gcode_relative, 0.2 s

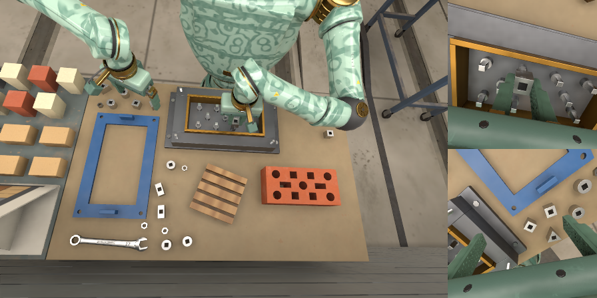R 392 -265 138, 0 0 -100, -29 -96 0, 110. L 388 31 91, 1 0 -100, 12 -99 0, 23. Base. Camera 697 -24 691, -33 5 -94, -15 98 10

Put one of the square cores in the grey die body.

T2 G91 G1 X0.1 Y0.2 Z-6.3 A0.0 B0.0 C0.0 S15.2
